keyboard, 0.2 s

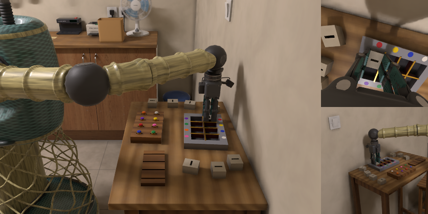R 191 525 987, 0 100 0, -7 0 -100, 34. Camera 571, 0 45 89, 100 0 0

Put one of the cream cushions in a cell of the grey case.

> f1 x4
